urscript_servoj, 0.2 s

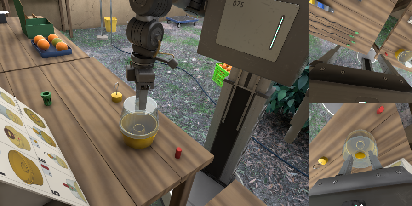R joints 112 20 -117 115 -64 11 38, 467 -149 978, 0 0 -100, 57 82 0, 47. L joints 134 26 -130 88 -74 39 143, 560 294 1159, 0 0 -100, 0 -100 0, 110. Torso joints 746. Base. Camera 864 226 1340, -65 -52 -56, -67 74 9
servoj([1.9598, 0.3418, -2.0456, 2.0119, -1.1119, 0.1913, 0.6573]) # right
rq_move(146) # right
servoj([2.3306, 0.4601, -2.2670, 1.5370, -1.2994, 0.6749, 2.5000]) # left
rq_move(0) # left
set_torso([0.746])
set_base([0.000, 0.000, 0.0000])

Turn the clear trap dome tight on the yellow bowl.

servoj([1.9583, 0.3406, -2.0478, 2.0107, -1.1100, 0.1896, 0.6132]) # right
rq_move(190) # right
